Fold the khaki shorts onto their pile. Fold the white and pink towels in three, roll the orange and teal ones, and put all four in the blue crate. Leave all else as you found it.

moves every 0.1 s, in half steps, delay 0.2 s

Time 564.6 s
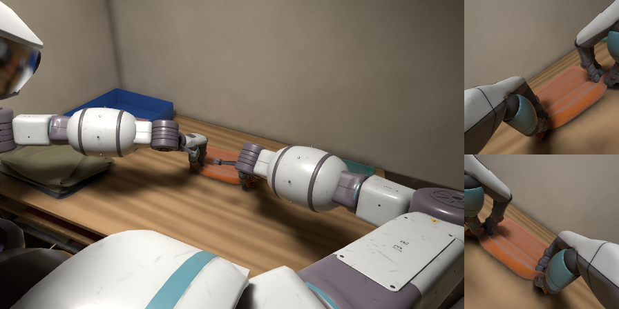C536 R526661443501598519520482596004t522541654i530565655m506566655e594582323 L484661458511598515457519412001t522458655i530437655m506437654e352603404

R505490514481500504500 L506488515481500508500
R504492517482500506500 L506490515481500508500t501482495
R508490519480502507500 L507488517481498508500
R508490521480502507500 L507492520480498507500
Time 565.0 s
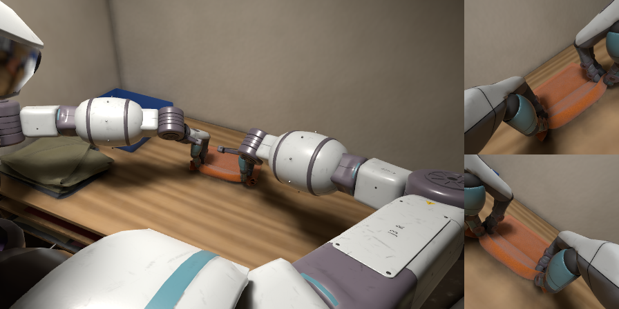C536 R526659445498600506521495598003t522542654i530565654m506565655e592576328 L485659460505600503456505410000t522458655i530437655m506437654e356599407

R507492524482502506500 L509492523480498507500
R509494523482504506500e479484529 L507494524482496506500
R509494523481504508500e478486531 L507496524482496506500
R510496525481504508500 L507496524482496506500
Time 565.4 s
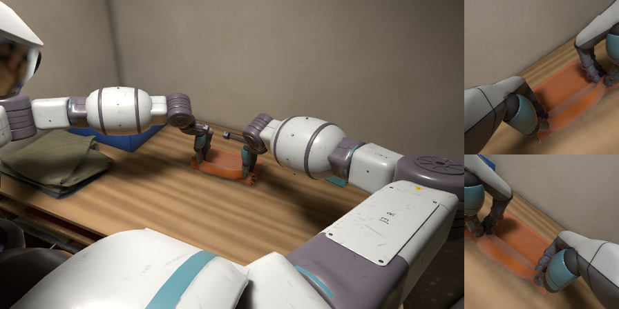C536 R528657449493599492522509597002t522542654i530564654m506565654e589573333 L486657464501599489457490410000t522458655i530437655m506437654e363596410

R507500524483504507500 L507500524481496508500
R510502525482504506500 L509502523480498507500
R510502525483504507500 L509502523482496506500
R510502525481504508500 L508502526482496506500
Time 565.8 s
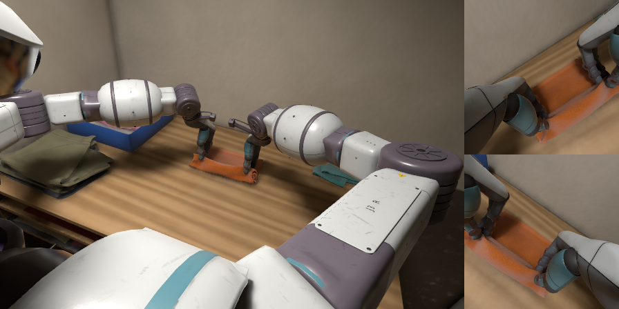C536 R529656453487597479524524594002t522542654i530564654m506564654e584571340 L487657468497597475461476411000t522458655i530437655m506437654e371594413

R509506523481504508500 L507504524482496506500t501481494e546490509
R507506524483504507500 L507504524482496506500
R509506523483504507500 L506506523482496506500
R508508521483504507500 L508508521482496506500
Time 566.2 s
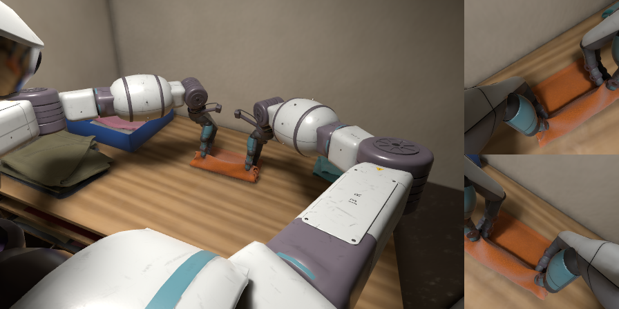C536 R531657458481592466525538589002t522542654i530564654m506564654e577573346 L489657473494592461464462415000t521458655i530438655m506437654e380593415

R508512519483504507500 L506512518483496504500
R507512517485504506500 L506512515486496505500
R505508514490502503500 L504510512491498504500
R502506506494502502500 L501506509492498503500
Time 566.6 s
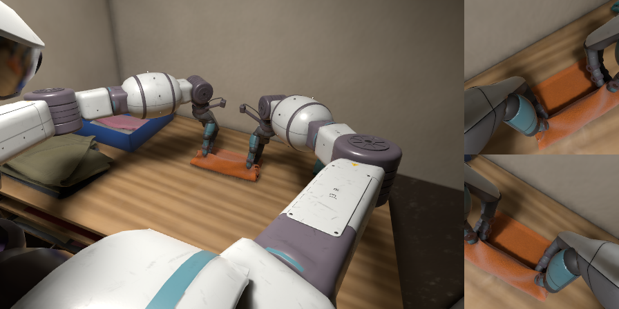C536 R532659461475587457525549584002t522542654i530564654m506564654e569577354 L490659476492587450468451419000t521458655i529438655m506438654e391593416

R501504502
R500502500498500501500 L500500500
hold
R500500500
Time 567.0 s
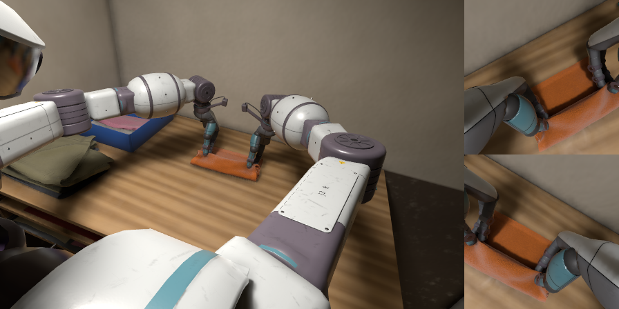C536 R533660463472583452525554580002t522542654i530564654m506564654e564579357 L491660478492583445470445422000t521458655i529438655m506438654e397593416

hold
hold
hold
R498498494503500498500t501513496i500495498m500498499e513488494 L498498494503500500500t501483495i500508497m500501499
R496496488505498497500t500505498i500504500m500506500 L497498490506502498500t501492497i500495501m500493500
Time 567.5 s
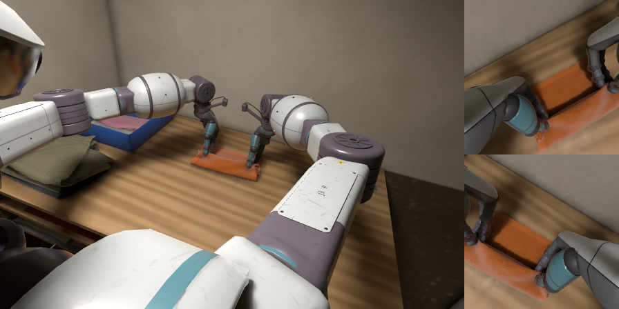C536 R533660463472583452525555580002t522542654i530564654m506564654e564579357 L491660478492583445470446422000t521458655i529438655m506438654e397593416

R497496492505498497500t500495499i500515500m500515500 L497498492506502498500t500504498i500485501m500485500
R498498501506498498500t500491500i500518501m500518500 L500500500506502498500t500509499i500481501m500482501
R502502506509498496500t500488500i500518500m500515500 L502502506508502497500t500512499i500479499m500485501
R505504507514498495500t500493500i500509500m500507500 L503504508514502495500t500508500i500488499
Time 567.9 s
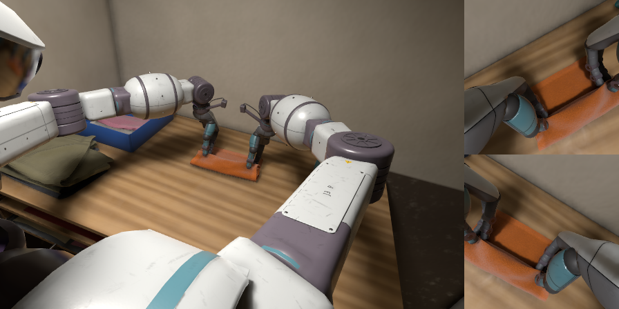C536 R532659462475585454525552582006t522543653i530568654m506570654e566577356 L490660477492585448469448420004t521457654i530434656m506431653e393593416

R502500506519496492500t500498500i500502500 L502502506521504495500t500502500i500495499
R501498504523494491500 L502498503525506494500e462496498
R500498503523494491500 L501496502523506494500i500501500
R500500503519496492500 L501498504520504493500
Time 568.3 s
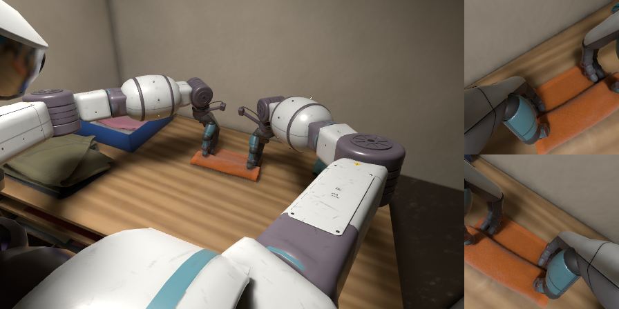C536 R533660464480591463525541588031t522532653i530584654m506584654e570576353 L491661479493591459465459415031t521468653i530416655m506416654e389594416

R501502504517498493500 L502504506518504494500
R503502508515498494500 L503504508515502494500
R503502508514498495500 L503502508514502495500
R502502506512498496500e510492493 L503500505512502496500
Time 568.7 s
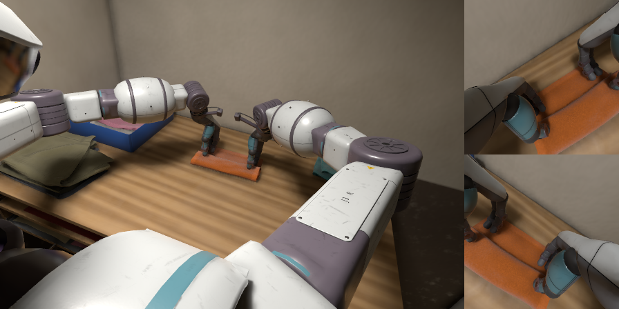C536 R533660465486596475524528593030t522533653i530583655m506584654e575575349 L491660480495596472462472412030t521467653i530417655m506416655e383594415

R501502502509498496500 L502500503510502497500
R501500502508498497500 L500502503508502497500
hold
hold
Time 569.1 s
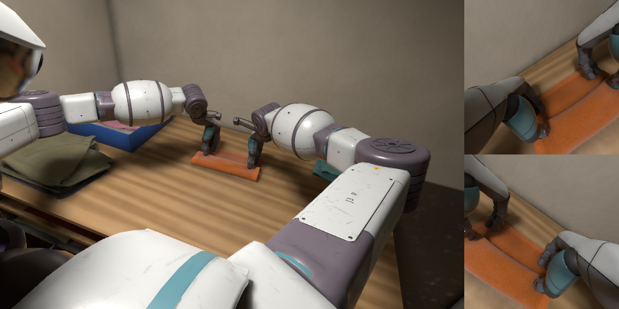C536 R534660466489598483524519595031t522533653i530583655m506584654e577573347 L492661481498598481460481410030t521467653i530417655m506416655e380595414

hold
R501500502
Rt499498500i500502500m500501500 Lt500502500i500499500m500499500
Rt499495500i500505500m500504500 L500494500504500499500t500505500i500496500m500496500
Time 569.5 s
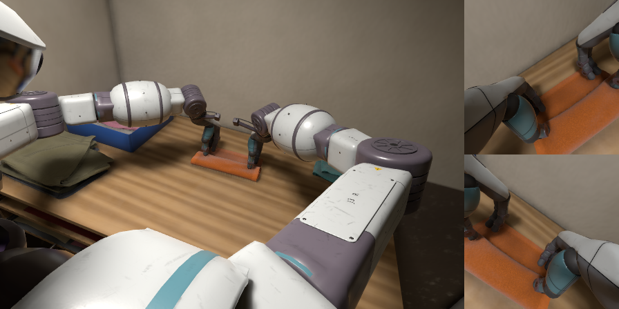C536 R534660467490598485523517596031t522532653i530583655m506584654e577573346 L492661482498598482459483410030t521467653i530417655m506416655e379595414

Rt499494500 L500490500509502499500
Rt500497500 L500482500517504496500t500503500
L499476498521504492500
L499478496523504491500i500499500e464496494
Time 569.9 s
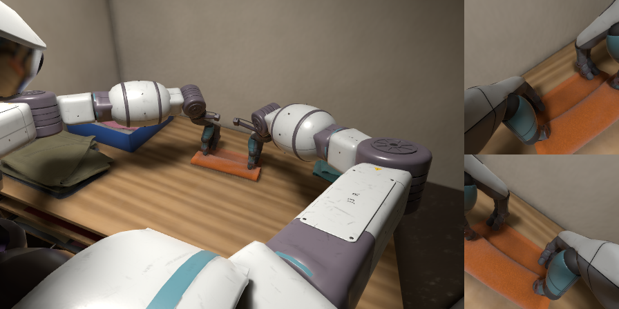C536 R534660467490598485523517596039t521528653i530587655m506587654e577573347 L492659482499599486458487410038t521472653i530413655m506413655e378595414

L499484491521502492500
R500496500503500498500 L494488482519500492500
R500492500509498496500 L489494471516500491500
R500482500517496493500 L485496464514500492500
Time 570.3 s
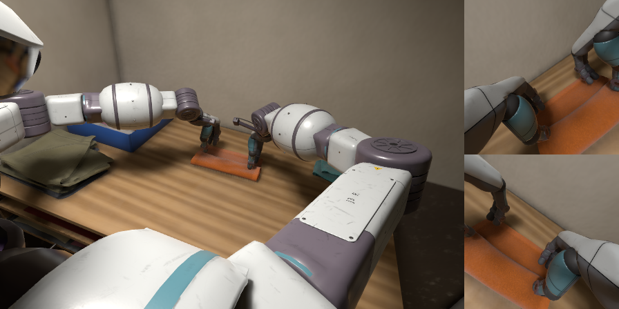C536 R534660467490598485523517596040t521528653i530588655m506588654e577573347 L492655482504600501456503410039t521472653i530412655m506412655e371594413

R499476498521496492500 L484496457514500492500
R498480494521498492500 L484500457514500492500
R497486492521498492500 L484506457514500492500e458516483
R496490483520498493500 L484508460514500492500e461516483
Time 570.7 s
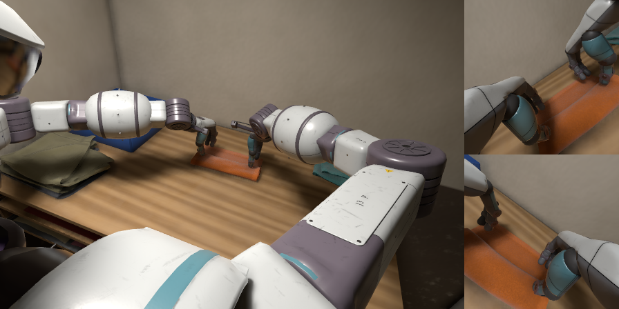C536 R534657467495600495522506597040t521528653i530588655m506588654e580572343 L490654475510599512457516411039t521472653i530412655m506412655e362598410

R490494473518500497500 L487512460514500492500e466520480
R489496464516500498500 L490514473511500495500
R487496460515500497500 L494518482506500498500
R486502459515500497500 L497528492
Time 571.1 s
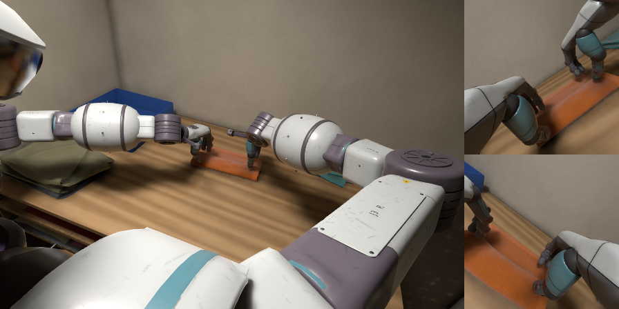C536 R533654464499600510521491597040t521528653i530588655m506588654e586573337 L487655467515596523458527413039t521472653i530412655m506412655e354602406

R487506460515500497500e525520465 L499534498
R487510460517500496500e520522466 L501528502
R486512463517500496500 L500520500
R489512471510500497500 L500506500502500499500
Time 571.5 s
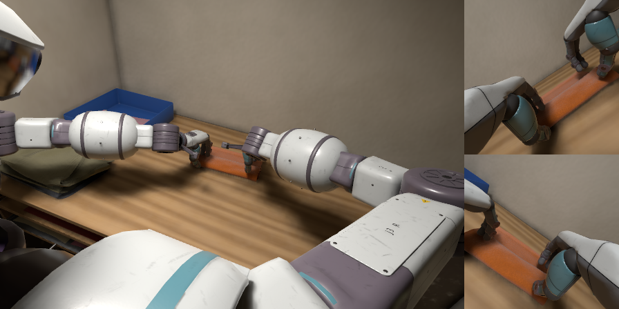C536 R530654456502597523521477595040t521528653i530588655m506588654e591576329 L486661464516595526458530414039t521472653i530412655m506412655e352605404

R493520480506500498500
R497526492
R499532498
R500528500
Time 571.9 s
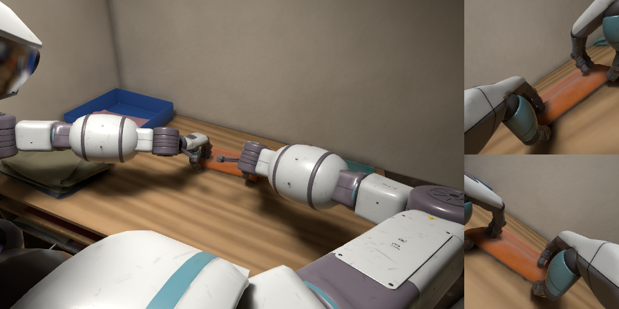C536 R528657450503595531520469593040t521528653i530588655m506588654e594582324 L486663464517595526458531414039t521472653i530412655m506412655e353607403

R500518500
R500508500
hold
Rm500500501
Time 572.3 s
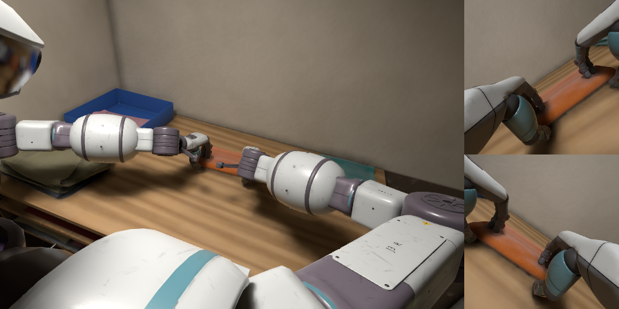C536 R528661451503595531520469593040t521528653i530588655m506588654e593585324 L486663464517595526458531414039t521472653i530412655m506412654e352606403

hold
Lm500499500
hold
R501502502 L500502500
R501504502 L501504502
R500504503i499499500
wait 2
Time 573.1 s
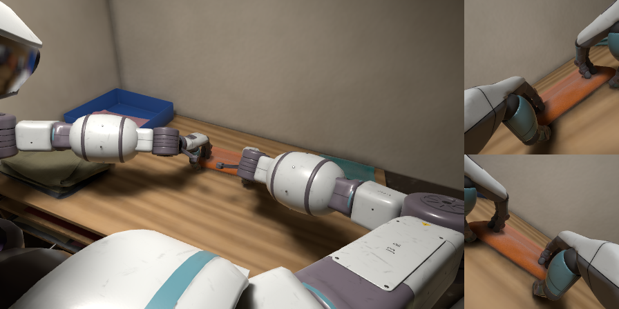C536 R528662450503595531520469593039t521528653i530588655m506588655e593586324 L486663464517595526458531414039t521472653i530412655m506412654e353607403

R501504502 Lt501500500m501500500
Rm500500499
Rt500503500i501496500m500496499 L500502503t501496500i500504500m500503500
R502504503t500505500i501495500m500495500e501494504 L501502504t500495500i500506500m499505500
R502504506 L502500506
R503502508t500504500i500495500m500496500 L502500506t500496500i500506500m500505500
R503498508t500503500i500495500m500495500 L503498508t500496500i500507500m500505500
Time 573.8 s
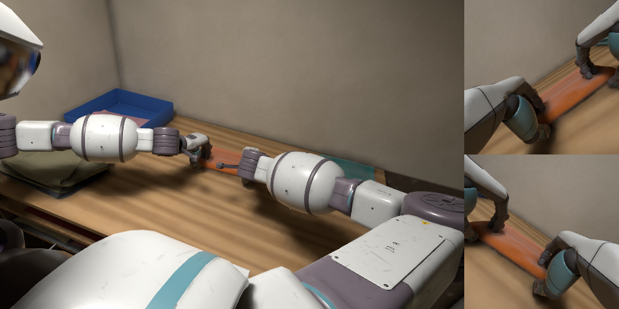C536 R528662451503595531520469593033t521531653i530584655m506585654e593585324 L486663465517595526458531414032t522468653i530415655m506415654e353607403

R502498506498500501500t500503500i500495500m500495500 L502500506498500501500i500506500m500505500
R503500505t500504500i500494500m500495500 L502498506t500496500i500507499m500505500
R505500507i500494500m500495500 L502498506t500496500i500507499m500505500
R503500508498500501500t500504500i500494500m500495500 L502500506498500501500t500496500i500507499m500505500
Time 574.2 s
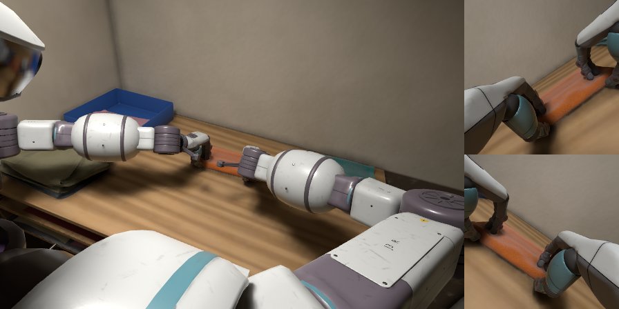C536 R529662452503595530520470593024t521535653i530579655m506579655e593585325 L487662466516595526458530414023t522464653i530422655m506420654e353607404

R502498506t500504500i500493499m500495500 L503498508t500496500m500505500
R502498506497500500500t500504500i500493499m500495500 L503498508496500501500t499495500i500505500m500505500
R503498508496500501500t500504500i500494500m500495500 L503498508t499495500i500505500m500505500
R503498508496500501500t500505500i500495500m500495500 L503498508497500502500t499495500i500505500m500505500
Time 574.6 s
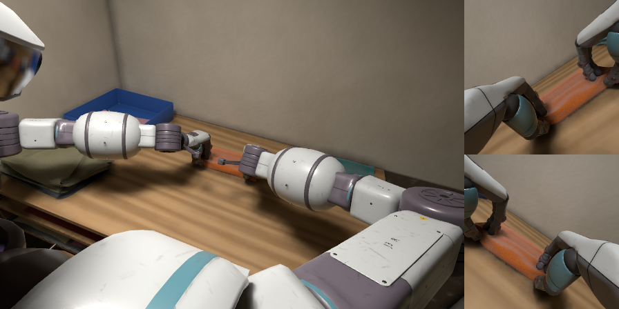C536 R529661453503596530520471593013t522539653i530572655m506574655e592584326 L487662467516596525458529414012t522460653i530428654m506426655e354606404

R505498507496500501500t500505500i500494500m500495500 L502498506497500502500t500494500i500506500m500505500
R503498505496500501500t499506500i500493500m500494500 L502498506497500502500t500493500i500507500m500506500
R503498505496500501500t499507499i500493499m500494499 L501498504497500502500t499492499i500508499m500506499e503486505
Rt499503499m500493499 Lt499496498m500507499
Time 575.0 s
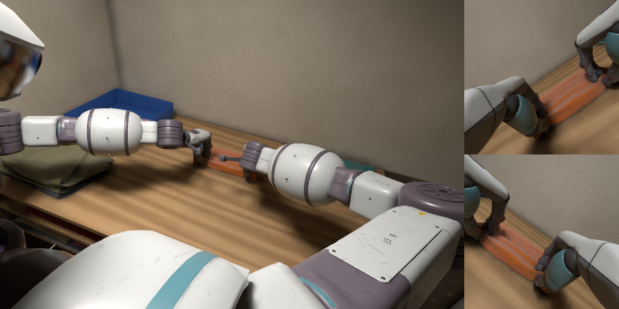C536 R530660455502596527520474594006t522542654i530567655m506569655e592582327 L488661468515596522458526413006t522457654i530432656m506431655e355605405

R501500502t500506499i499496499m500497499 Li500505498m500507499
Rt500511497i499494498m500497498 Lt500489497i499507498m500503499
Rt500516496i499491497m500496498 Lt501483496i499509497m501502498
Rt501518495i499489496m501494497 Lt501478494i499510496m501503497
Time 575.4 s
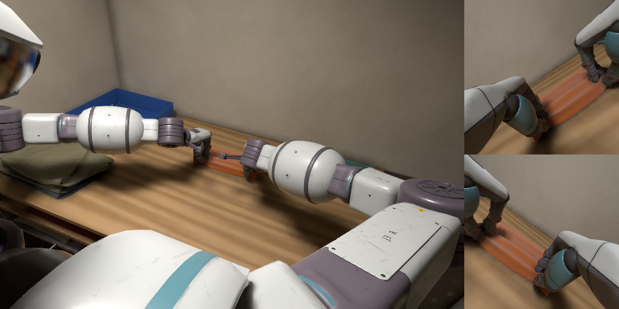C536 R530660455502597525520475595004t522541655i530565656m506565656e591581328 L488661469514597521457525413002t522459655i530437655m505436655e356603406

hold
Rt501518495i499489496
R501500502 L500500503t501482495
R501498502 L500498503497500500500
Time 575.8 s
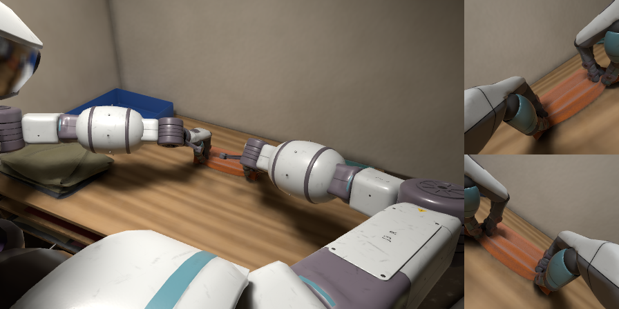C536 R530660455502597525520475595001t522543654i530564655m506565655e591581328 L488661469514597521457525413000t522456654i530435655m506435655e356603406

R501494502498500501500 L501492502
R501490502496500501500 L501486502497500502500
R501484502493500500500 L501482502495500503500
R500480500490500503500 L500480500491500504500
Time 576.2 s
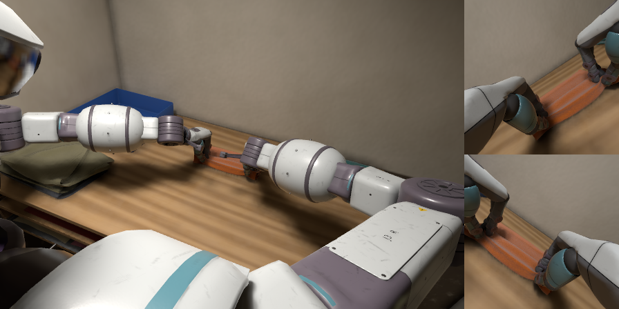C536 R530659455501597524520476595001t522543655i530564655m506565655e592581328 L488660469514597520457524413000t522455655i530435656m506435655e356603406

R499480498488500504500 L498482497487500506500
R497484495485500503500e495466513 L498484494486500508500
R495496493485500503500e493470515 L498494494486500508500
R495504493487500502500 L497506492487500506500
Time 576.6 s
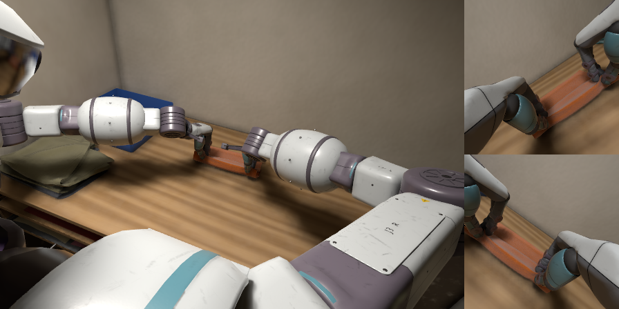C536 R530656454500599517521483596001t522543655i530564655m506565655e591576329 L488656468510599513457516411000t522455655i530435656m506435655e357599408

R498510494490500503500 L498510494491500504500
R499508496494500502500 L499508496
L499504498498500501500
hold
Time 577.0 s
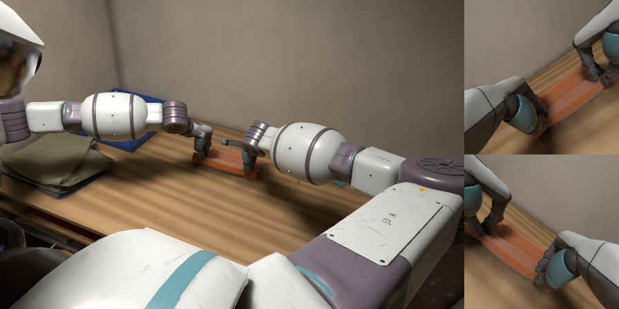C536 R529656453498600509521491597001t522543655i530564655m506564655e590572332 L487657467507600505456508410000t522455655i530435656m506435654e359597409

L500500500
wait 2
R501502502497500500500 L501500502498500501500
R502500503496500501500 L502500503497500502500
R503498508492500503500 L503498508492500503500
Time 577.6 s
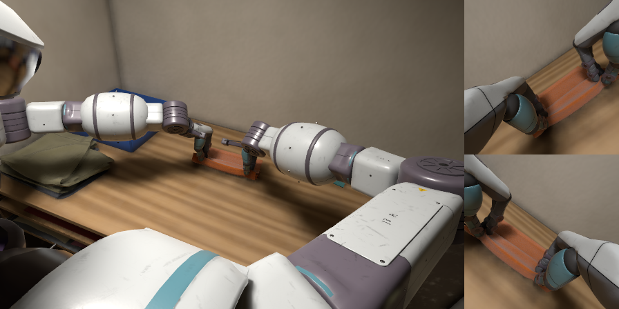C536 R529657452498600508521492597001t522543655i530564655m506564655e590572332 L487657466506600505456507410000t522455655i530435656m506435654e359597409

R504498512488502504500 L504498512488498504500
R504496517485502506500 L504496517485498506500e525482512
R507496520482502506500 L506498518483498507500e532480514
R509496520482502506500 L508496521483498507500
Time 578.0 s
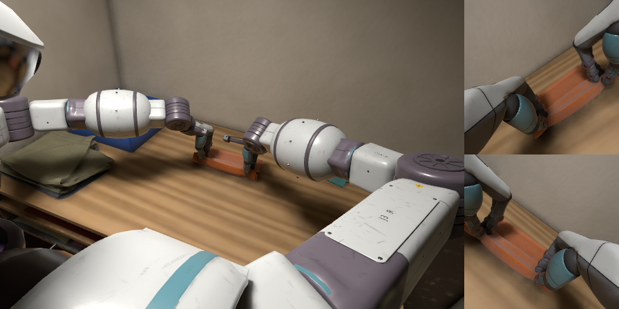C536 R529657453497600504521497598001t522543655i530564655m506564655e588571334 L487657467505600501456503410000t522455655i530435656m506435654e362596410

R507498520482502506500 L507500520480498507500
R508498521483502507500 L507498520482498506500
R508498521483504507500 L508498521482496506500
R509502520483504507500 L507502520482496506500
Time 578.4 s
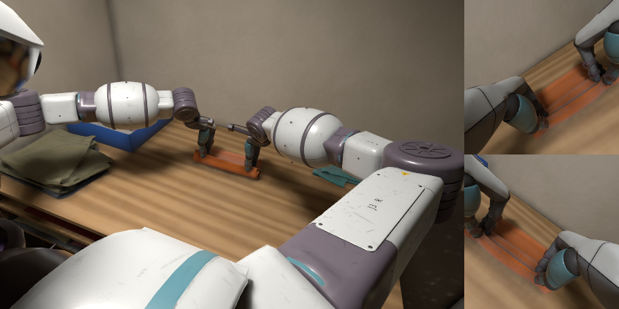C536 R531656457492599489523512597001t522543655i530564655m506564654e584569340 L488657471500599486458488410000t522455655i530435656m506436654e369593413

R508502521483504507500 L508502521482496506500
R508502521483504507500e467502533 L506502523482496506500
R508502521483504507500e465502534 L506502523482496506500
R509502523483504507500 L508502521483496504500
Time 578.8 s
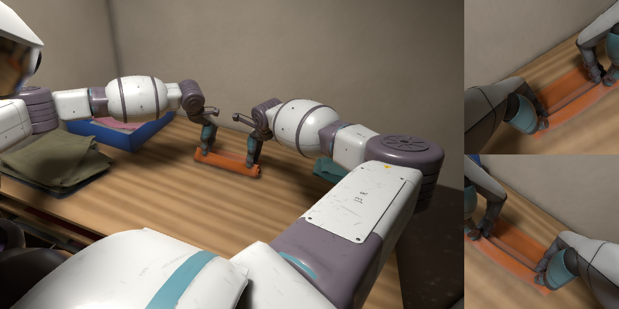C536 R532656461486596477524526594000t522543655i530563655m506564654e578571345 L490656475497596473461474412000t522455655i530435655m506436654e377592415

R509506520483504507500 L507506520483496507500
R508508521483504507500 L508506521483496507500
R509508523483504507500 L509508523482496506500
R508514521485502506500 L506514523483496504500
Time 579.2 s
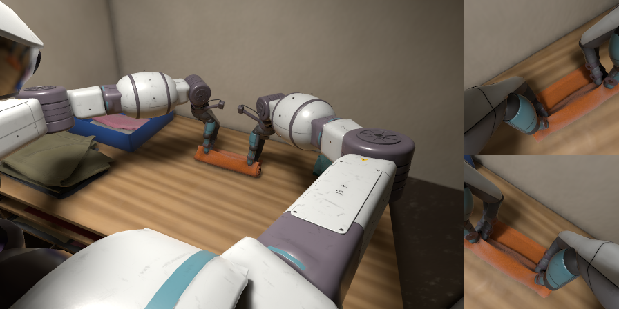C536 R533656464481592467525537589000t522543655i530563655m506564654e571572352 L491657478495592462464463414000t522455655i530435655m506436654e387592416

R507512520486502505500 L506514518486498505500
R504510512490502503500 L504508512491498504500
R502506506494502502500 L503506508
R501502502 L501502504498498501500
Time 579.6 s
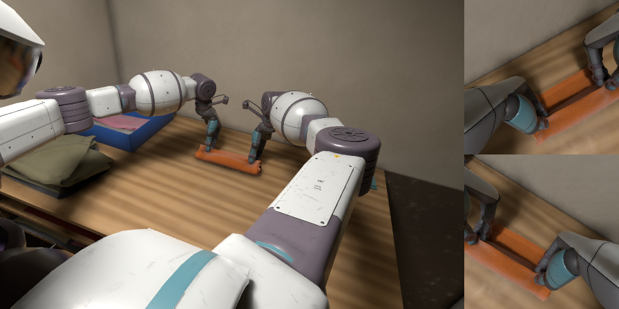C536 R535658469475587457525549584000t521543655i530563655m506563654e560577360 L492659482492586450468450419000t522455655i530435655m506436654e400591416

L500500500500500500500
L500500500
hold
hold
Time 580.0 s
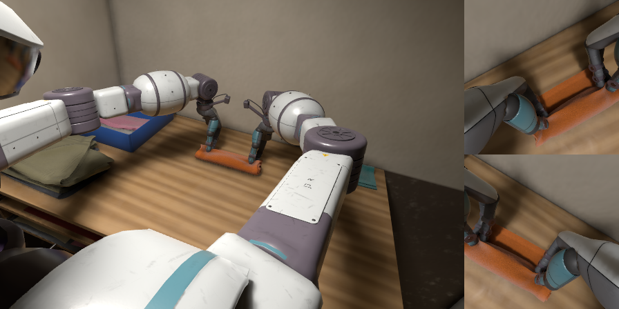C536 R535659470473584453525553581000t521543655i530563655m506563654e557578362 L493660484492584447470447421000t522455655i530435655m506436654e403591416

hold
R499500496t501517495i500491497m500497499 L498500497t501484495i500510496m500502499
R497500492502500499500t501507497i500501500m499505500 L498500494502500499500t500493497i500500499m500494500
R498500494503500498500t500495498i500514500m499515500 L499502498504500499500t500506498i500487500m500485500
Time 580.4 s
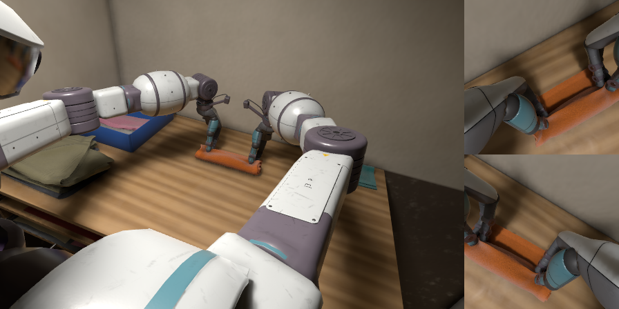C536 R535659470473584453525553581000t521543655i530563655m506563654e557578362 L493660484492584447469447421000t522455655i530435655m506436654e403591416

R500500503505498497500t500489499i500520501m500518501 L501502502506502498500t499513499i499482501
R502500506514496492500t500487499i500521498m500517500 L503500505515504497500t500515499i499479500m500484501e472496502
R500500507523494491500t500491500i500518497m500509500 L503500508523506494500t500510500i500489499m500491501
R502496503523494491500t500497500i500506499e541482471 L502498506524506493500t500503500i500497499
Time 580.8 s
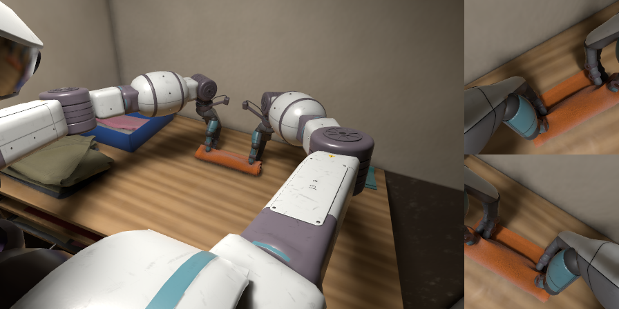C536 R535659469476586456525549583020t521537653i530577656m506578655e560577360 L493660484492586450468450419020t521463653i530422656m506423654e401592416

R501496504521496492500i500500501 L502496503521504492500
R502498506519496492500 L502498506520504493500
R503504508515496494500t500501500i500497500 L503504508517504496500
R503502510514498495500 L504504509514502495500
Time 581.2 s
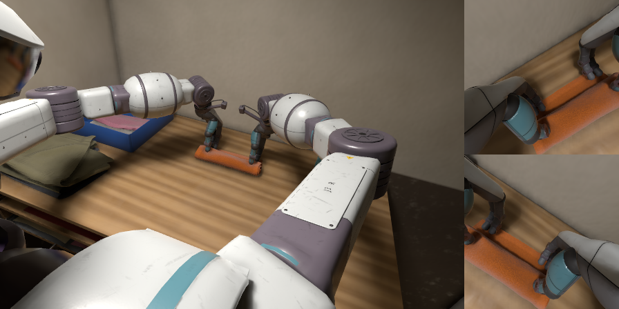C536 R535659471482593468525535590034t521531653i530587654m505584654e567574355 L494659485494593464464465414033t521469653i530415655m506416655e392592416

R503500510512498496500 L505500507512502496500
R503500508509498496500 L503500508510502497500
R503500508509498496500 L503500508509502496500
R502500506508498497500 L501502509508502497500
